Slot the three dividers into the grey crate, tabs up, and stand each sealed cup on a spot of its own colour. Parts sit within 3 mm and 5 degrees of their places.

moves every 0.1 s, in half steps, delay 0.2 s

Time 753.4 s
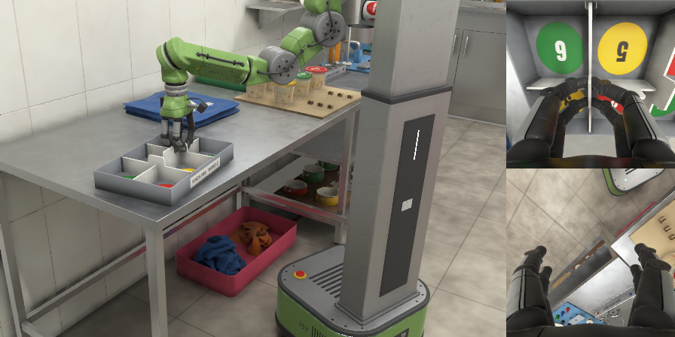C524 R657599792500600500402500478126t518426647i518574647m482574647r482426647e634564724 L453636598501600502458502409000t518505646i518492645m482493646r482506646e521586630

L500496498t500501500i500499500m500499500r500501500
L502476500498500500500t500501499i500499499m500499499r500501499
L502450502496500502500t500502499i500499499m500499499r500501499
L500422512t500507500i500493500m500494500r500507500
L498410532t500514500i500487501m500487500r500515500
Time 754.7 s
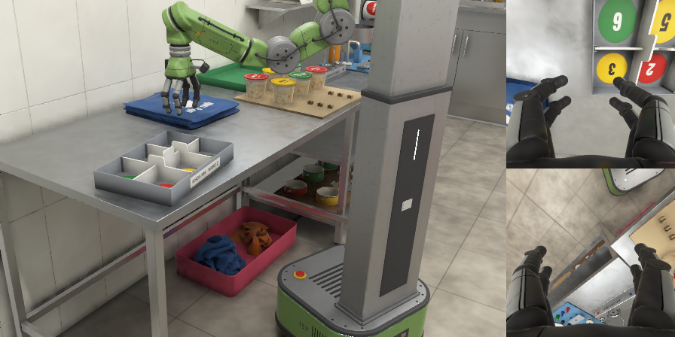C524 R656599792500600500402500478126t518426647i518574647m482574647r482426647e634564724 L452618635500600499458499409072t518544647i518455647m482457647r482542647e524581641

L529500634
L535500632502498500500
L539500630
L543500628
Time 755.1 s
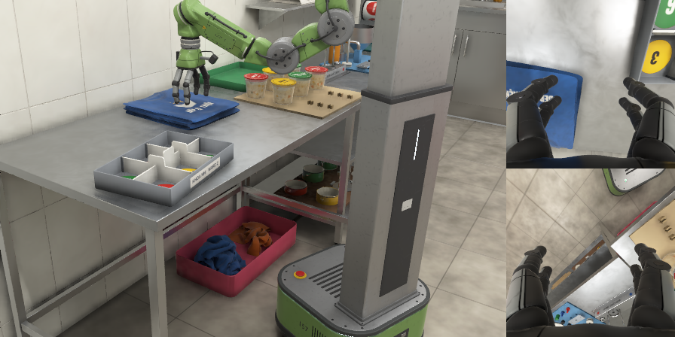C524 R657599792500600500402500478126t518426647i518574647m482574647r482426647e634564724 L457618664500600499458499409097t518556647i518443647m482444647r482556647e526582648

L547500628
L551500626
L555500624
L559498624
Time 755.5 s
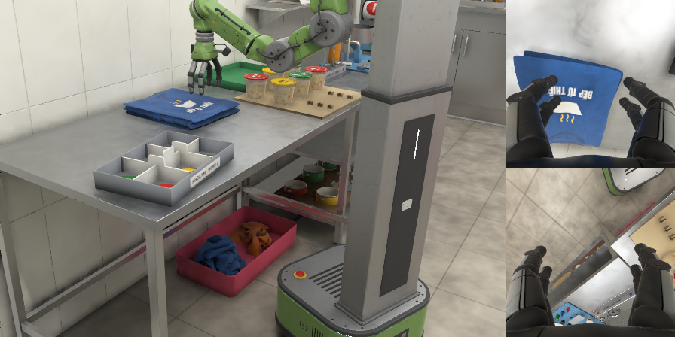C524 R657599792500600500402500478126t518426647i518574647m482574647r482426647e634564724 L465618692500600499459499409097t518557647i518443647m482444647r482557647e527583656

L561498622
L563500620
L567500618
L571498617
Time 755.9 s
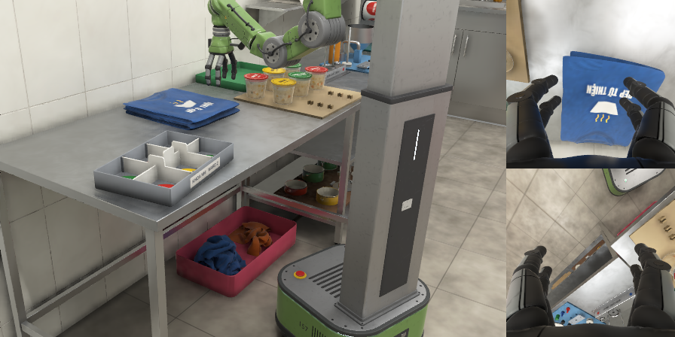C524 R657599792500600500402500478126t518426647i518574647m482574647r482426647e634564724 L477618719500600499459499409097t518557647i518443647m482444647r482557647e526583667

L573498615504500500500
L573498613
L571498605
L563498590
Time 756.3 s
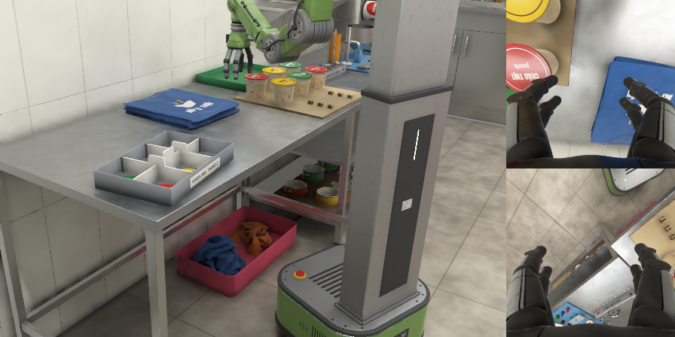C524 R657599792500600500402500478126t518426647i518574647m482574647r482426647e634564724 L492619745500600499459499409097t518557647i518443647m482444647r482557647e526583682

L550500566
L534502542
L516502518
L504500502502498500500
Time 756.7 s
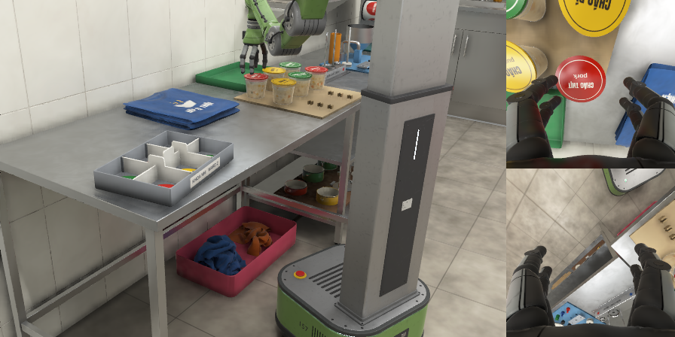C524 R657599792500600500402500478126t518426647i518574647m482574647r482426647e634564724 L505619765500600499459499409097t518557647i518443647m482444647r482557647e529580695

hold
hold
hold
hold
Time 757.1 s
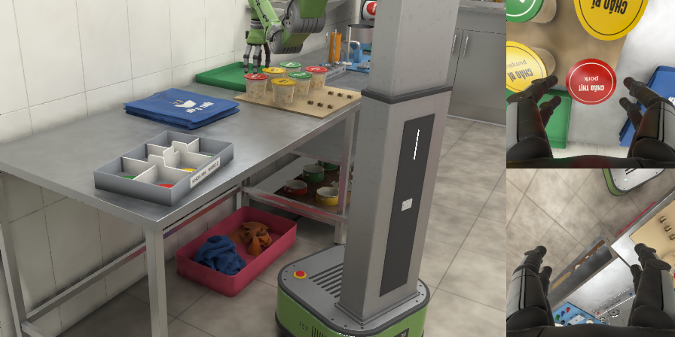C524 R657599792500600500402500478126t518426647i518574647m482574647r482426647e634564724 L507619767500600500460500408097t518557647i518443647m482444647r482557647e530579697

L498522498
L498546498502500498500
L498550496
L498540496
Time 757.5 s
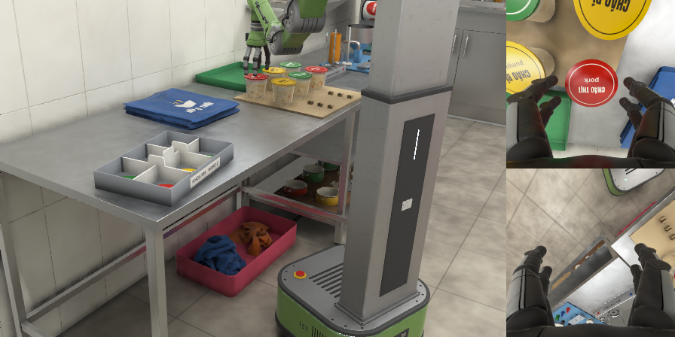C524 R657599792500600500402500478126t518426647i518574647m482574647r482426647e634564724 L507623767500600500460500408097t518557647i518443647m482444647r482557647e530580697

L498524496
L500508498
hold
hold
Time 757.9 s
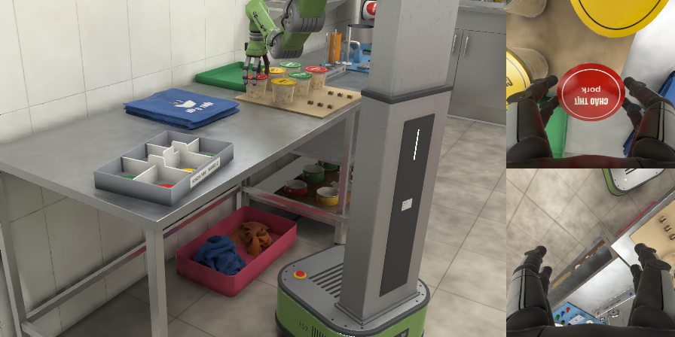C524 R657599792500600500402500478126t518426647i518574647m482574647r482426647e634564724 L506630767501600500460501408097t518557647i518443647m482444647r482557647e530583695

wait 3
L498498496
hold
L498498496
hold
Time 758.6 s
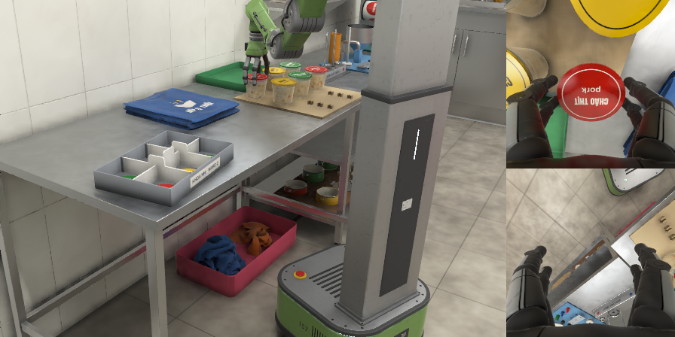C524 R657599792500600500402500478126t518426647i518574647m482574647r482426647e634564724 L506630767501600501460501408097t518557647i518443647m482444647r482557647e530583695

hold
Lt500495500i500503500m500502500r500498500
Lt500489500i500508500m500508500r500492500
Lt500487500i500512500m500511500r500488500
Lt500492500i500511500m500511500r500488500
Lt500507500i500505500m500504500r500495500
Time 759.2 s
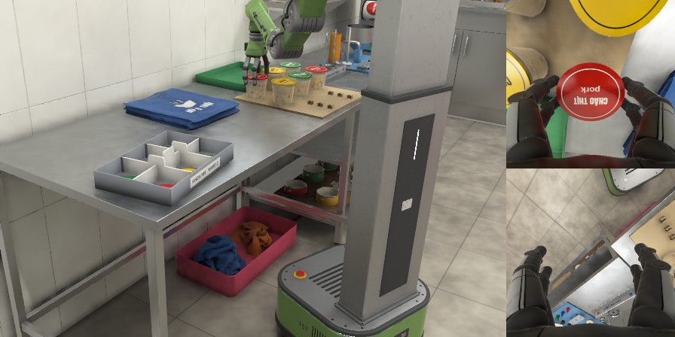C524 R657599792500600500402500478126t518426647i518574647m482574647r482426647e634564724 L506630767501600501460501408085t518549647i518448647m482448647r482552647e530583695

Lt500507500i500501500m500501500
Lt500496500i500511500m500510500r500490500
Lt500485500i500523498m500523498r500478498
Lt500481499i500529495m500529495r500471495
Li500529495
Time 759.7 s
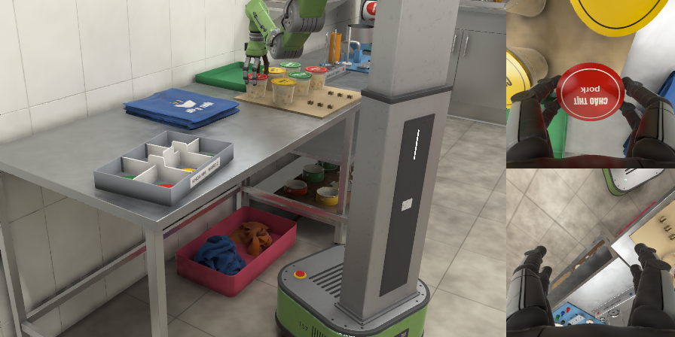C524 R657599792500600500402500478126t518426647i518574647m482574647r482426647e634564724 L506630767501600501460501408081t518551647i518454647m482454647r482545647e530583695

L500492496i500528495r500472495
L500474496498500500500
L500452498498500502500
L498424496
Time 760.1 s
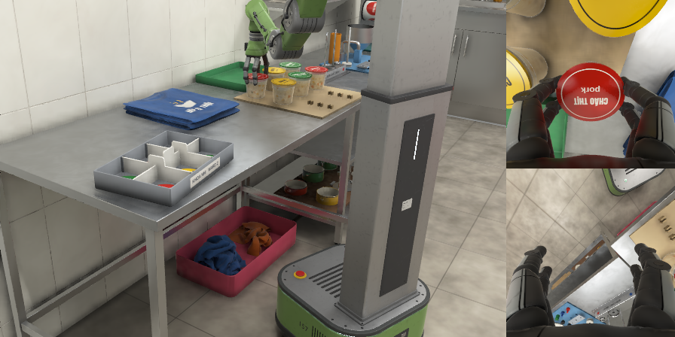C524 R657599792500600500402500478126t518426647i518574647m482574647r482426647e634564724 L506630767501600500460501408076t518548647i518456647m482456647r482543647e530583695

L494402490
L482410470
L468430448
L457450428
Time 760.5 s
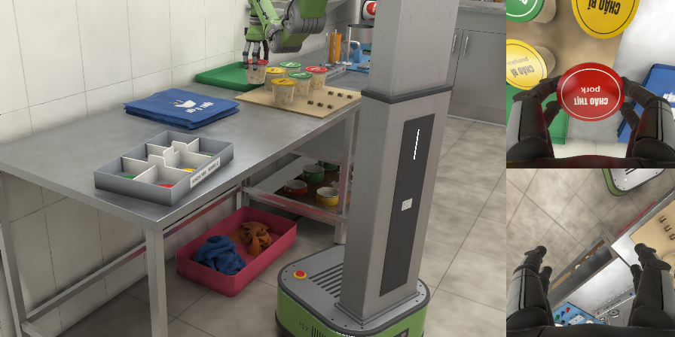C524 R657599792500600500402500478126t518426647i518574647m482574647r482426647e634564724 L505613766500600500460500408075t518548647i518456647m482456647r482543647e529579697

L445470408
L437488392
L435496384
L435498382
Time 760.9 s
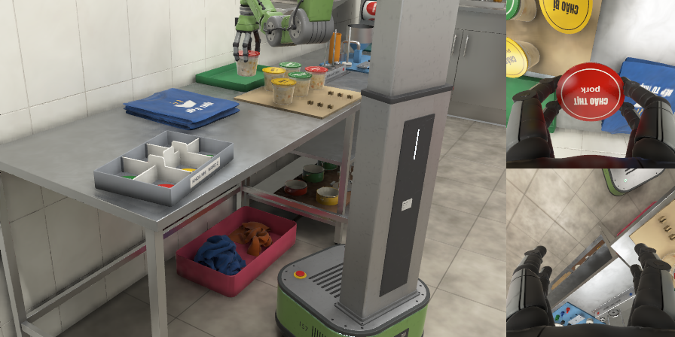C524 R657599792500600500402500478126t518426647i518574647m482574647r482426647e634564724 L495605749500600501460500408075t518548647i518456647m482456647r482543647e527571686

L437500382
L439498382
L441498382
L441498380
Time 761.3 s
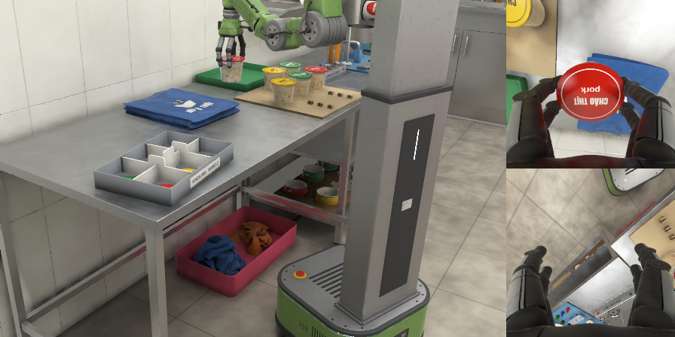C524 R657599792500600500402500478126t518426647i518574647m482574647r482426647e634564724 L482605724500600501460501408075t518548647i518456647m482456647r482543647e527571670

L443500378
L445498378
Re500502500 L447498378e504482462
L449498378e498488468
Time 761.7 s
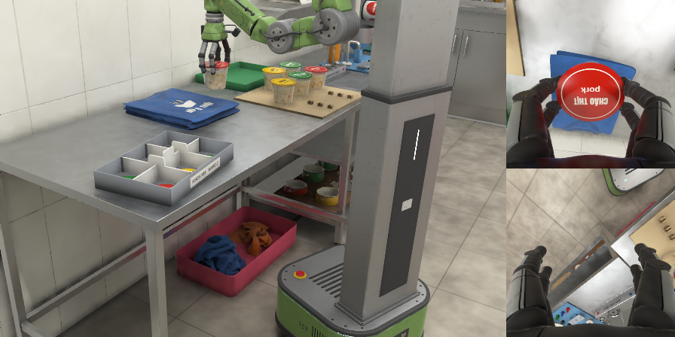C524 R657599792500600500402500478126t518426647i518574647m482574647r482426647e634564724 L470605699500600501460501408075t518548647i518456647m482456647r482543647e528570658

Re500502500 L451498376e494494472
L453500376e488500474
L455498374e482500476
L457498374e474498476
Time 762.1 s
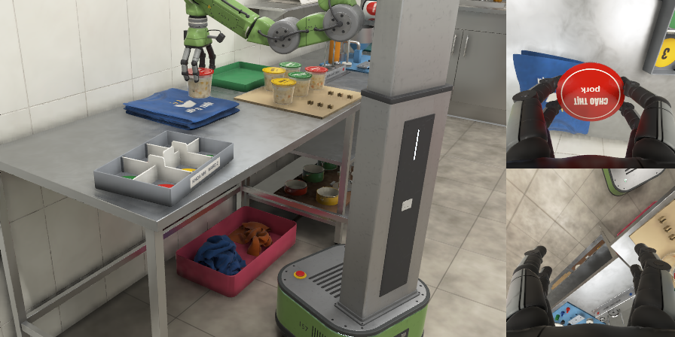C524 R657599792500600500402500478126t518426647i518574647m482574647r482426647e634564724 L459605673500600501460501408075t518548647i518456647m482456647r482543647e528568650

L457498374e470492474
Re500502500 L459498374e468488472
L461498372
L463496372
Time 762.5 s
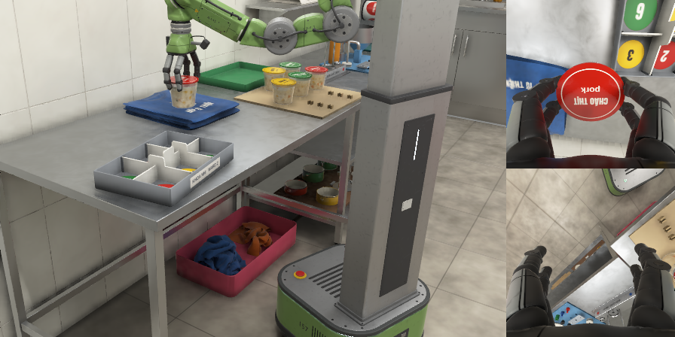C524 R656599792500600500402500478126t518426647i518574647m482574647r482426647e634564724 L449605647500600501460501408075t519548647i518456647m482456647r482543647e523568645

L467496372
L467496370
L469498370
L473502376
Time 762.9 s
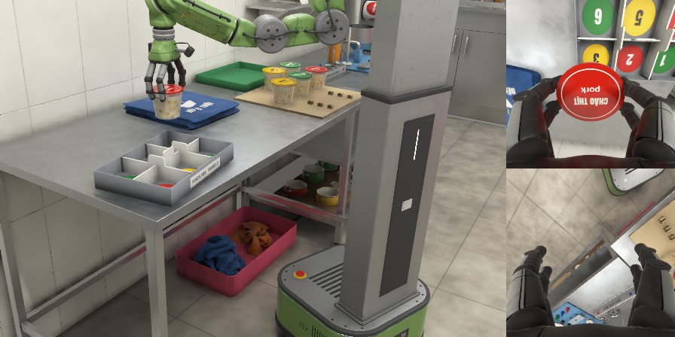C524 R656599792500600500402500478126t518426647i518574647m482574647r482426647e634564724 L441605620501600500460501408075t519548647i518456647m482456647r482543647e514565637

L479516392e466492454
L485528418e476502464
L492536452e490512480
L498530480
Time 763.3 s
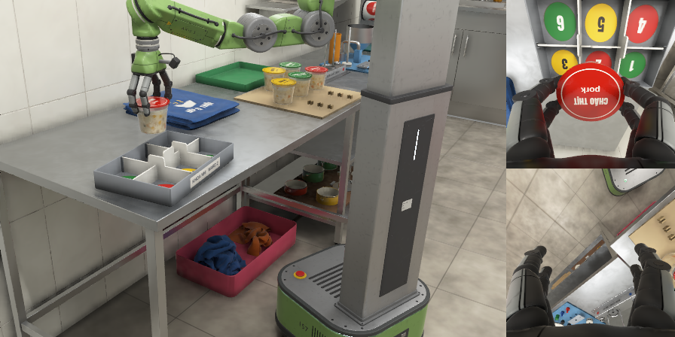C524 R656599792500600500402500478126t518426647i518574647m482574647r482426647e634564724 L436608595501600501460501408075t519548647i518456647m482456647r482543647e505562626

L502514496
hold
hold
hold
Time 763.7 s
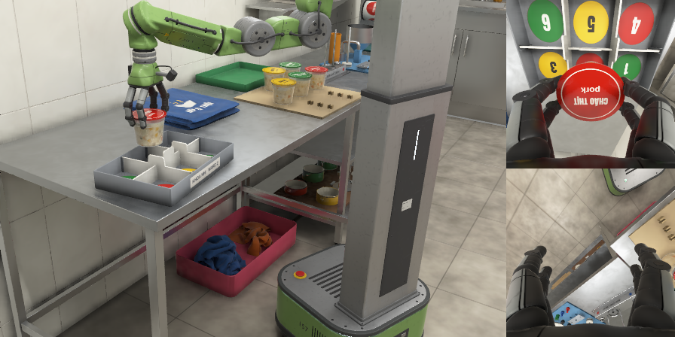C524 R656599792500600500402500478126t518426647i518574647m482574647r482426647e634564724 L435614591500600500460500408075t519548647i518456647m482456647r482543647e503565623

hold
hold
L504496502
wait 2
L504496500
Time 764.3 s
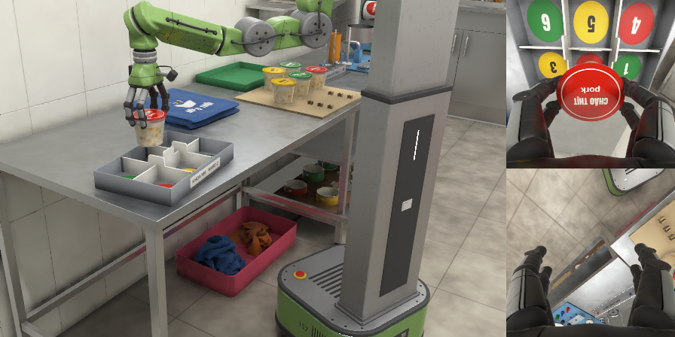C524 R656599792500600500402500478126t518426647i518574647m482574647r482426647e634564724 L435614591500600500460500408075t519548647i518456647m482456647r482543647e504565623

hold
L502498498
L502516500
L504540502
L504562502
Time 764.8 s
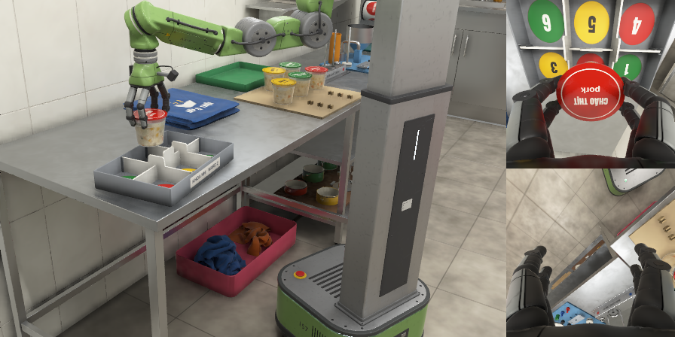C524 R656599792500600500402500478126t518426647i518574647m482574647r482426647e634564724 L435614591500600500460500408075t519548647i518456647m482456647r482543647e504565624

L504572500
L504560500
L502540500
L502518500
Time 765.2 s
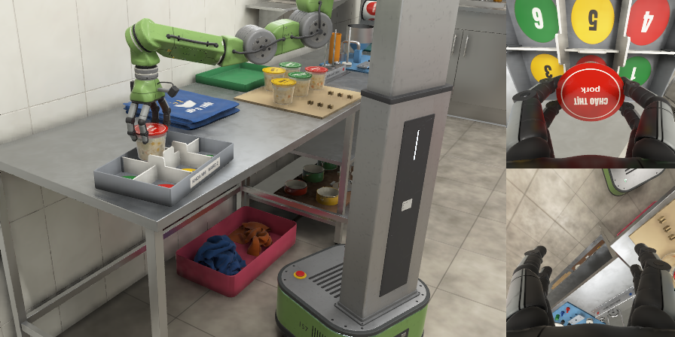C524 R656599792500600500402500478126t518426647i518574647m482574647r482426647e634564724 L435626592500600500460500408075t519548647i518456647m482456647r482543647e505571624

hold
hold
hold
L502498500500502500500t500487500i501524497m501523497r501476497
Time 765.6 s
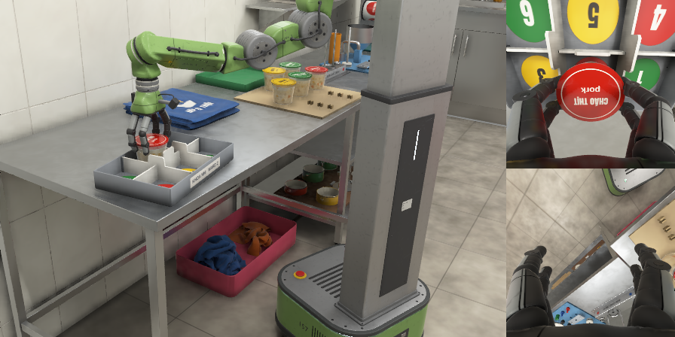C524 R656599792500600500402500478126t518426647i518574647m482574647r482426647e634564724 L435632592500600500460500408075t519548647i518456647m482457647r482543647e505574624

Lt500495500i500510499m500510499r500490499
Lt500501500i500499500m500499500r500501500
Lt500501500
Lt500501500i500499500m500499500r500501500
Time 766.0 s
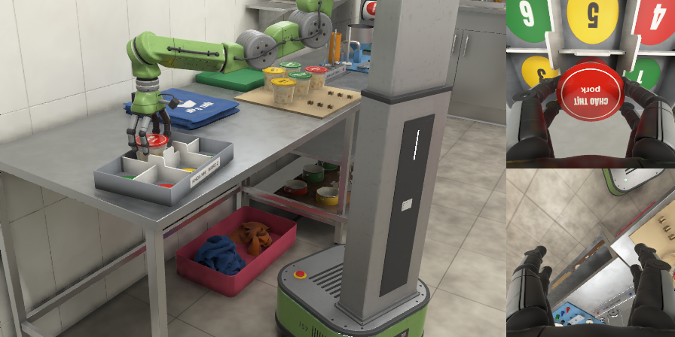C524 R656599792500600500402500478126t518426647i518574647m482574647r482426647e634564724 L435632592500600500459500409077t519549647i518456647m482456647r482544647e505574624

Lt500501500i500498500m500498500r500501500
Lt500503500i500495500m500495500r500504500
L502496500t500510500i500488500m500487500r500512500
L502476500i500490500m500490500r500512500
L502454502t500504500i500494500r500507500
L506438522t500498500
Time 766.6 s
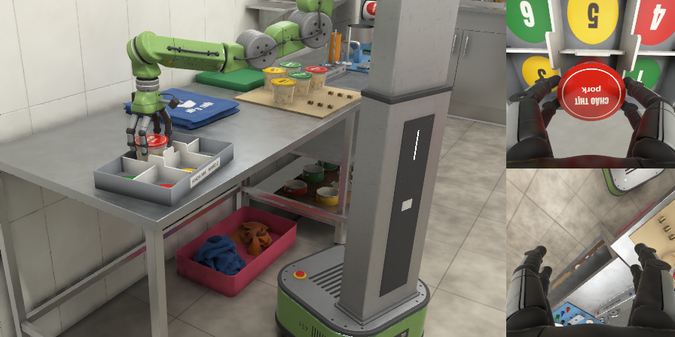C524 R656599792500600500402500478126t518426647i518574647m482574647r482426647e634564724 L435631592500600500459500409095t519557647i518447647m482446647r482553647e505574624

L510434552
L513456588r500499500
L519484616502500498500
L525498630
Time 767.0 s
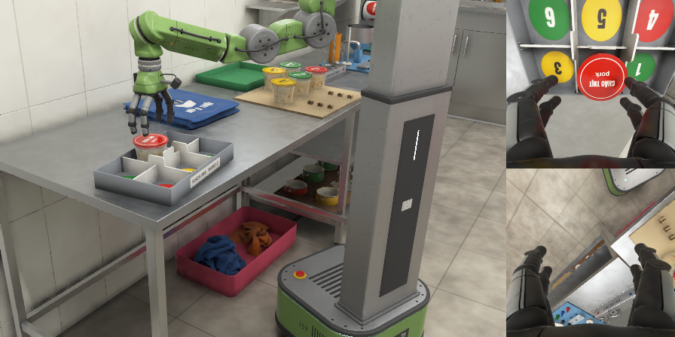C524 R656599792500600500402500478126t518426647i518574647m482574647r482426647e634564724 L436619599499600499459499409098t519557647i518443647m482443647r482558647e507570627

L529498630
L533500628
L535502626
L539502626
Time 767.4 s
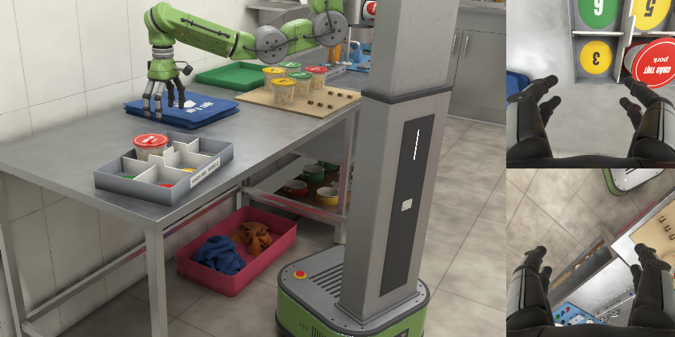C524 R656599792500600500402500478126t518426647i518574647m482574647r482426647e634564724 L441618627500600499459499409098t519557647i518443647m482443647r482557647e515573637

L543500626
L547500624e534504528
L551500622
L557500620
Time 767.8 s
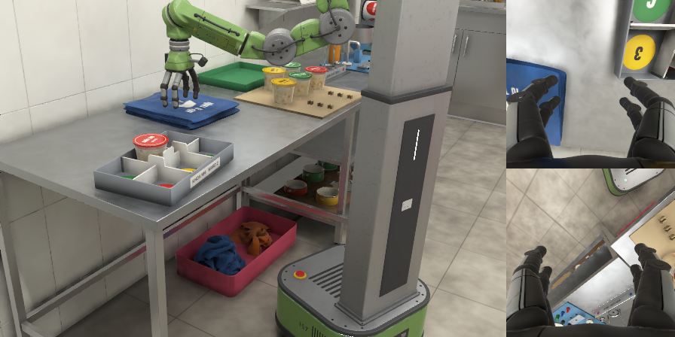C524 R656599792500600500402500478126t518426647i518574647m482574647r482426647e634564724 L450618654500600499460499409098t519557647i518443647m482443647r482557647e523576645

L561500618
L565500614
L569500613
L573500611e516504520
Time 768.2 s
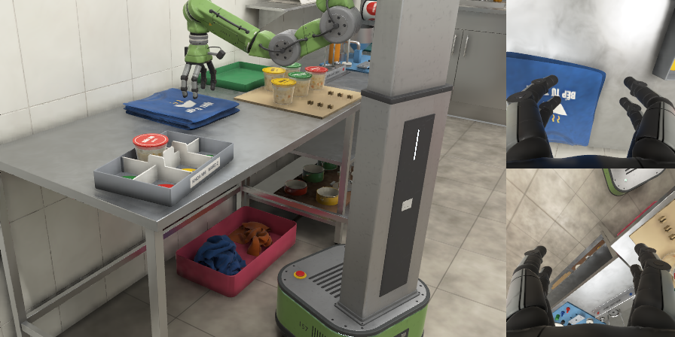C524 R657599792500600500402500478126t518426647i518574647m482574647r482426647e634564724 L462618680499600499459499409098t519557647i518443647m482443647r482557647e529577650

L577500609
L583500603
L587500599
L591500597
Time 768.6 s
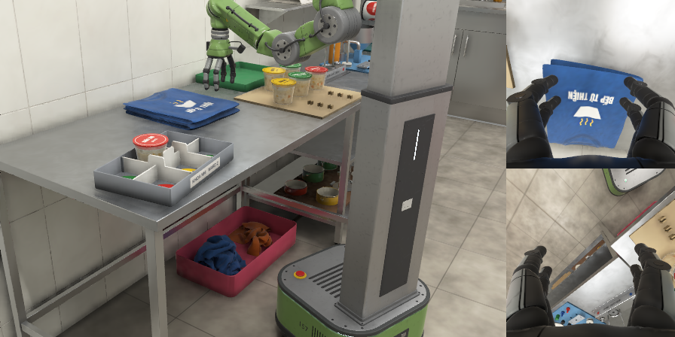C524 R657599792500600500402500478126t518426647i518574647m482574647r482426647e634564724 L477618704500600499459499409098t519557647i518443647m482443647r482557647e532578655

L595500593
L599500587
L603500585
L605500579
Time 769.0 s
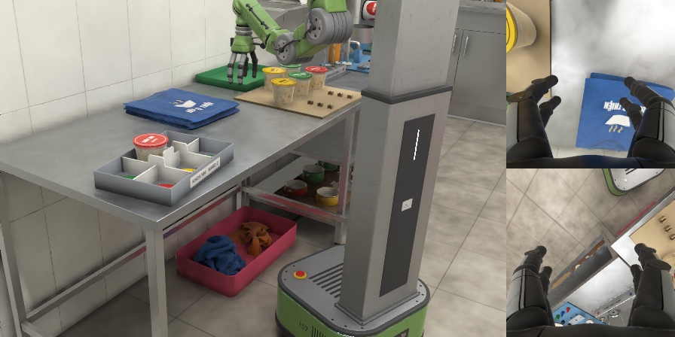C524 R657599792500600500402500478126t518426647i518574647m482574647r482426647e634564724 L497618725499600499459499409098t519557647i518443647m482443647r482557647e535580662

L607500573
L604500565
L592500555
L570502539
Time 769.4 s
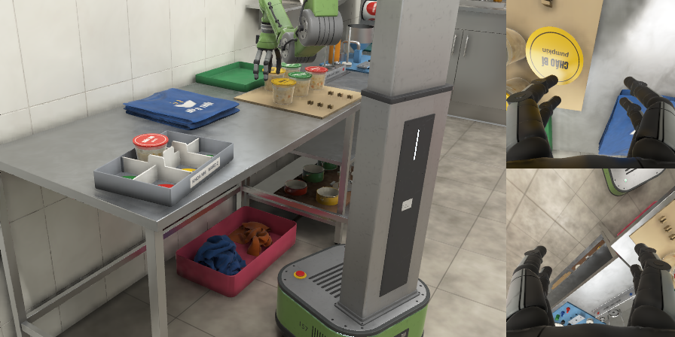C524 R657599792500600500402500478126t518426647i518574647m482574647r482426647e634564724 L519618742500600500459499409098t519557647i518443647m482443647r482557647e538581671

L546504522
L522504510
hold
hold
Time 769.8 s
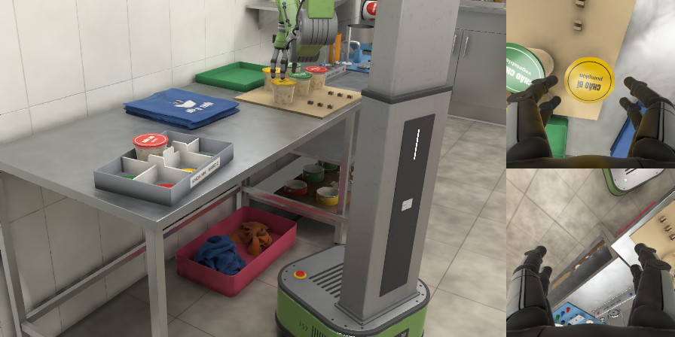C524 R657599792500600500402500478126t518426647i518574647m482574647r482426647e634564724 L533619750500600500459500409098t519557647i518443647m482443647r482557647e542582677

L500498496500500500500
hold
hold
hold
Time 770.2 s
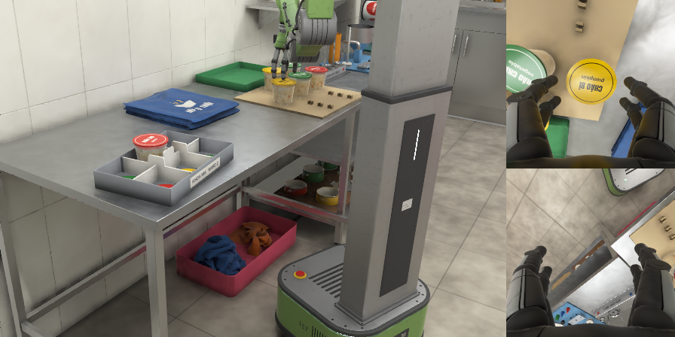C524 R657599792500600500402500478126t518426647i518574647m482574647r482426647e634564724 L533619750500600500459500409098t519557647i518443647m482443647r482557647e542582677

hold
L496500496
hold
hold
hold
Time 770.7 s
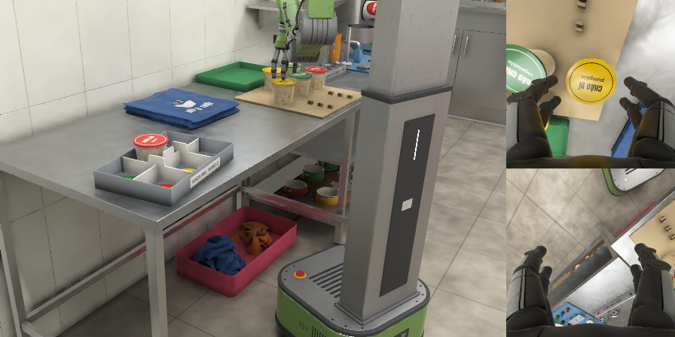C524 R657599792500600500402500478126t518426647i518574647m482574647r482426647e634564724 L533619750500600500459500409098t519557647i518443647m482443647r482557647e542582677

L498522498
L498544498e500518492
L498550498
L498542496
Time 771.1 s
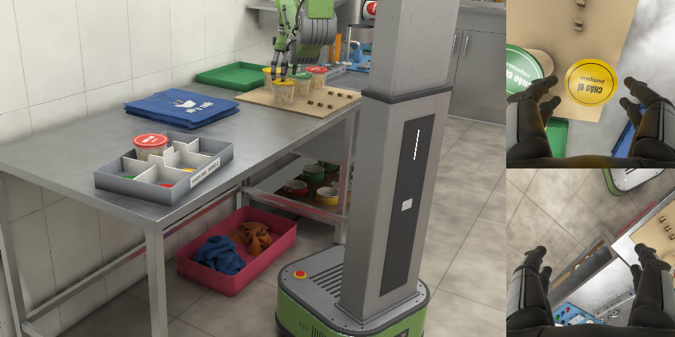C524 R657599792500600500402500478126t518426647i518574647m482574647r482426647e634564724 L532623750500600500459500409098t519557647i518443647m482443647r482557647e542583677

L498524496
hold
hold
hold
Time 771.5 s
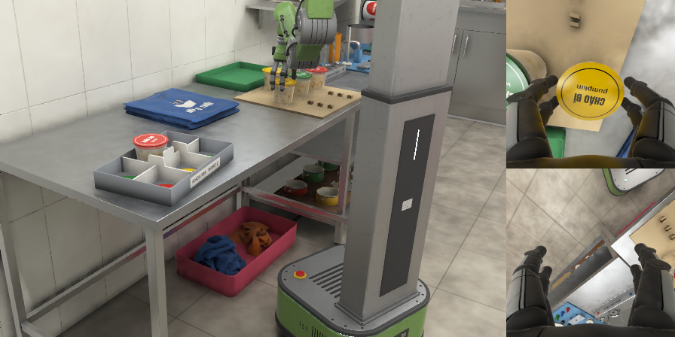C524 R657599792500600500402500478126t518426647i518574647m482574647r482426647e634564724 L532630750500600500459500409098t519557647i518443647m482443647r482557647e542586676

Lt500497500i500502500m500503500r500498500
L500500498t500492500i500508500m500508500r500492500
Lt500489500i500512500m500512500r500489500
Lt500491500i500512500m500511500r500488500
Lt500494500i500505500m500505500r500495500
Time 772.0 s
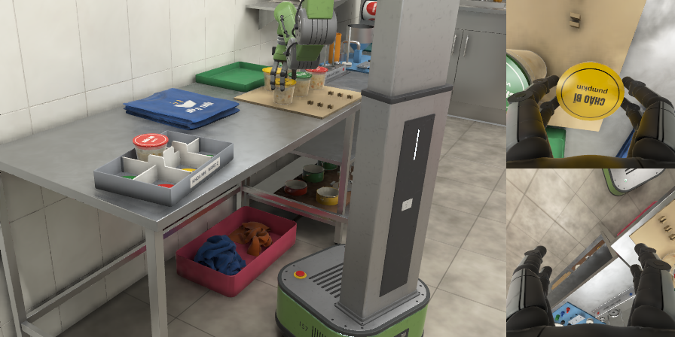C524 R657599792500600500402500478126t518426647i518574647m482574647r482426647e634564724 L532630750500600500459500409088t519552647i518448647m482448647r482552647e542587675

Lt500507500i500499500m500499500r500496500
Lt500499500i500511499m500511499r500491499
L500498498t500490500i500522498m500522498r500480498
L500494498t500481499i500530495m500530495r500471495
L500474498t500483499
